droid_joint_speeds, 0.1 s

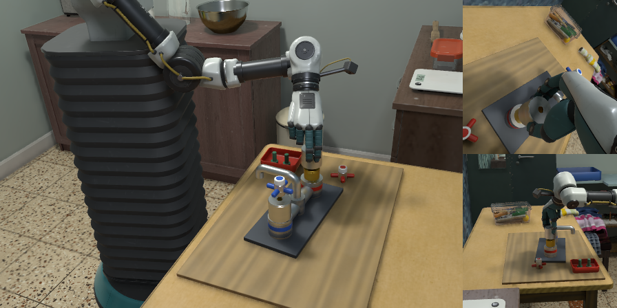R joints 30 -4 67 -40 -95 85, 522 -301 136, 0 1 -100, 4 -100 -1, 41, tips 14 17 124, 23 73 126, 6 73 126, -10 42 56, -22 41 51. Torso joints 410. Base. Camera 512 -1253 682, -16 85 -50, 99 15 -7

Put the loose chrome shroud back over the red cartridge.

[0.01, 0.01, -0.06, 0.01, 0.04, 0.03, 0.73, 0.000, 0.000, 0.000, 0.000, 0.000, 0.000, 0.000, 0.000, 0.000, 0.000, 0.000, 0.000, 0.000, 0.000, 0.000, 0.000, 0.000, 0.000, 0.00]
